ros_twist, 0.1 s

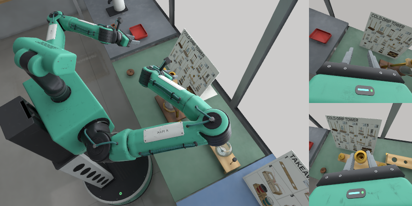R 537 -85 362, 73 11 -67, 15 -99 0, 37. L 546 265 350, 77 -2 -64, -2 -100 1, 46. Base. Camera 122 -582 1215, 25 43 -87, 79 -61 -8

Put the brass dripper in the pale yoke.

right_twist: {linear: {x: -0.009, y: 0.014, z: -0.045}, angular: {x: 0.00, y: 0.00, z: 0.00}}
right_gripper: {position: 0.027}
left_twist: {linear: {x: 0.000, y: 0.000, z: 0.000}, angular: {x: 0.00, y: 0.00, z: 0.00}}
left_gripper: {position: 0.046}
cmd_vel: {linear: {x: 0.000, y: 0.000}, angular: {z: 0.00}}
